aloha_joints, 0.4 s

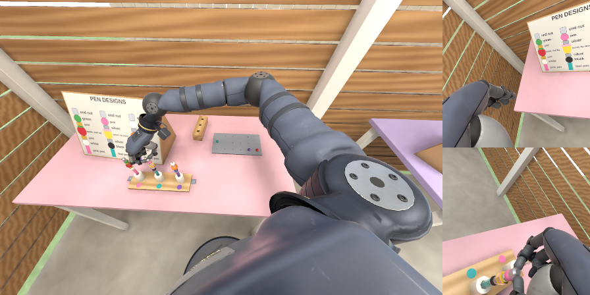R joints 85 26 -95 88 107 -51 -35, 518 14 159, -1 -1 -100, 1 100 -1, 1, tips 14 36 106, 19 58 108, 7 45 63, -10 42 56, -22 42 51. L joints 102 76 -60 116 87 -98 38, 445 354 442, 0 0 -100, -100 0 0, 96, tips 15 12 123, 21 -106 124, 4 -106 125, -13 -107 122, -28 -104 102. Torso joints 720. Base. Head -34 52. Camera 112 -42 624, 51 -35 -79, -56 -83 0
[1.785, 1.328, -1.045, 2.017, 1.526, -1.709, 0.661, 1.00, 0.015, 0.012, 0.123, 0.021, -0.106, 0.124, 0.004, -0.106, 0.125, -0.013, -0.107, 0.122, -0.028, -0.104, 0.102, 1.490, 0.458, -1.656, 1.543, 1.861, -0.897, -0.615, 0.01, 0.014, 0.036, 0.106, 0.019, 0.058, 0.108, 0.007, 0.045, 0.063, -0.010, 0.042, 0.056, -0.022, 0.042, 0.051, 0.720, 0.000, 0.000, 0.000, -0.595, 0.904]

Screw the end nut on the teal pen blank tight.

[1.797, 1.322, -1.039, 2.014, 1.532, -1.724, 0.663, 1.00, 0.015, 0.012, 0.123, 0.021, -0.106, 0.124, 0.004, -0.106, 0.125, -0.013, -0.107, 0.122, -0.028, -0.104, 0.102, 1.646, 0.505, -1.855, 1.789, 1.367, -0.693, 0.347, 0.00, 0.021, 0.061, 0.091, 0.024, 0.032, 0.091, 0.007, 0.045, 0.063, -0.010, 0.042, 0.056, -0.021, 0.041, 0.051, 0.715, 0.000, 0.000, 0.000, -0.595, 0.904]
